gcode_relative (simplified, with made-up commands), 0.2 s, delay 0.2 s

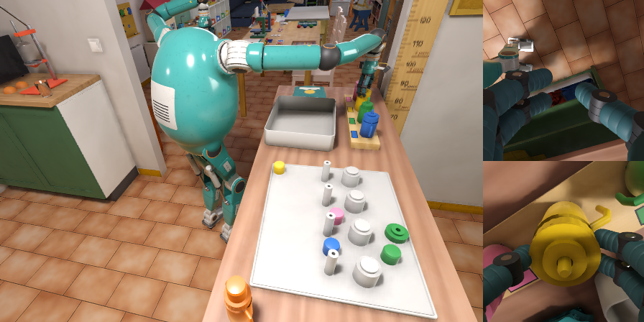R 529 -556 949, 1 -2 -100, -100 -2 -1, 47, tips 0 -32 145, 12 32 146, -12 32 146. L 333 329 1097, -1 0 -100, 100 8 -1, 19, tips 0 19 145, 12 -17 147, -12 -17 147. Base. Camera -702 -974 1475, 55 58 -61, 69 -72 -6

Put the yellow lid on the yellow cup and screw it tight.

T1 G91 G1 X0.0 Y-0.5 Z0.3 A0.4 B0.0 C-19.3 S32.0
T2 G91 G1 X0.0 Y0.0 Z0.0 A0.0 B0.0 C0.0 S18.4
